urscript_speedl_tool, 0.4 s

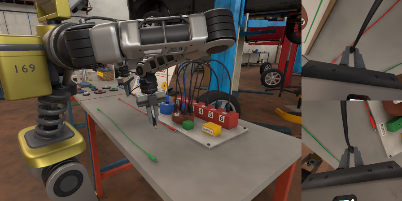R 9 274 651, 13 99 3, 97 -13 23, 14. L -146 266 1078, 11 97 21, -44 23 -87, 14. Base. Camera 355, 0 28 96, 100 1 0

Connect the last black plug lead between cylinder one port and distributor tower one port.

speedl(in_tool([0.065, 0.118, -0.023, -0.02, 0.60, 0.32]), a=5) # right
rq_move(255) # right
speedl(in_tool([0.269, -0.084, -0.020, -0.03, 0.57, -0.46]), a=5) # left
rq_move(254) # left
set_base([0.000, 0.000, 0.000])
